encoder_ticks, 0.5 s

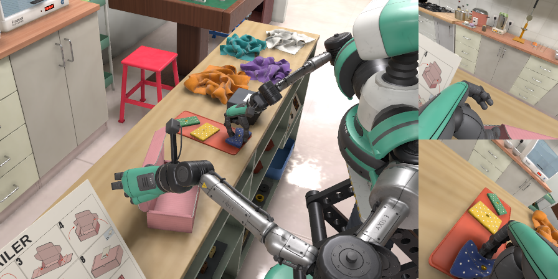R joints 0 77 -21 133 23 -71 83, 400 -315 19, 0 1 -100, 90 -43 0, 35, tips 15 0 124, 25 49 125, 7 51 126, -10 40 66, -21 39 59. L joints 80 60 -76 104 57 -40 97, 622 157 203, 26 -71 -65, -91 -40 8, 40, tips 15 -19 124, 24 -74 125, 6 -74 125, -10 -40 66, -21 -39 60. Torso joints 250. Base. Camera 410 885 873, 5 -80 -59, -99 -10 5
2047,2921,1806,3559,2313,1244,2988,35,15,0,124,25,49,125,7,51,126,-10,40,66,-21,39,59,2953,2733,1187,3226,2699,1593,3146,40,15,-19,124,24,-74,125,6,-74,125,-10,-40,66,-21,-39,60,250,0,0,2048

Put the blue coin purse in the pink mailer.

2047,2919,1804,3557,2313,1245,2988,6,16,21,124,22,41,123,5,43,122,-10,40,62,-20,39,56,2953,2731,1187,3224,2699,1592,3146,40,15,-19,124,24,-74,125,6,-74,125,-10,-40,66,-21,-40,59,250,0,0,2048
